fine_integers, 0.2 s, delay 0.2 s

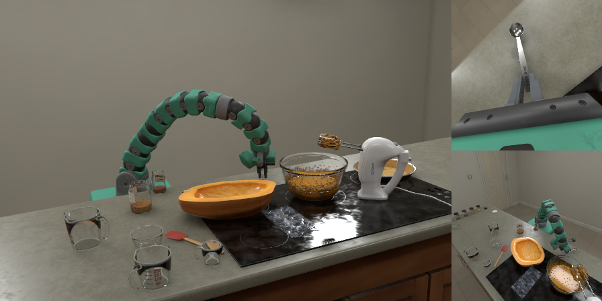R 345 502 27, -38 20 -90, 49 87 -1, 13. Camera 1940 -243 627, -91 33 -27, 36 93 -6
34532,50192,2679,-6805,-26201,-1465,1324

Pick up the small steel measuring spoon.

33883,45628,9924,-8221,-27247,-1083,16
